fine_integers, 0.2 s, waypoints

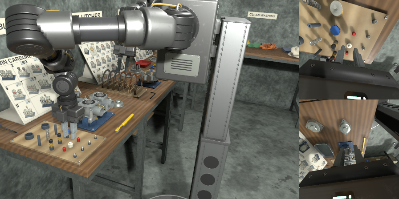R 380 -204 1049, 0 34 -94, -100 0 0, 28. L 430 259 913, 0 0 -100, -99 14 0, 26. Base. Camera -20 986 1428, 18 -90 -40, -97 -23 6
37958,-20450,104928,-20304,20329,3526,2775,42968,25861,91286,-20580,23728,-49,2591,0,0,0

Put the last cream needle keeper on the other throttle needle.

37963,-20437,104929,-20303,20328,3528,2775,43032,25744,91278,-20594,23716,-51,2591,4,0,-1
